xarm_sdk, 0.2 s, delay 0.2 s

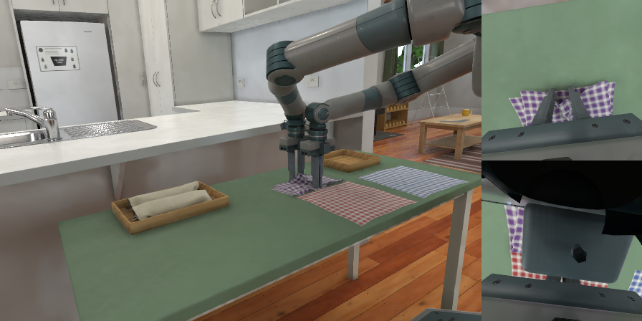R 556 181 14, -1 0 -100, 2 -100 0, 4. L 659 188 15, -1 0 -100, 1 -100 0, 32. Base. Camera -260 1013 413, 82 -51 -25, -54 -84 -5
right.set_servo_cartesian([556.2, 180.9, 13.6, -179.7, 0.3, 1.2])
right.set_gripper_position(29)
left.set_servo_cartesian([658.6, 188.1, 14.9, -180.0, 0.3, 0.7])
left.set_gripper_position(215)
base.move(0.0, 0.0, 0.0)

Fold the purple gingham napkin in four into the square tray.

right.set_servo_cartesian([556.4, 180.3, 10.4, -179.7, 0.1, 1.1])
right.set_gripper_position(42)
left.set_servo_cartesian([658.6, 188.8, 12.6, -179.9, 0.4, 0.7])
base.move(0.0, 0.1, 0.0)
